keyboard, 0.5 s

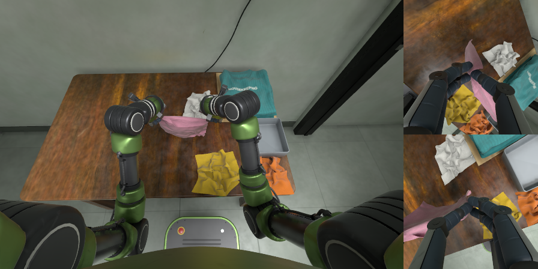R 37 578 411, 0 93 38, 92 15 -36, 0, tips 0 -6 146, 12 4 147, -12 5 148. L -168 577 410, -7 91 41, 61 -28 74, 0, tips 0 7 146, 12 -5 148, -12 -6 147. Base. Head 0 60. Camera 859, 0 87 50, 100 0 0

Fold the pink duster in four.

R> a6 f7 s26 i1 j1 L> a7 f6 s26 e3 j1
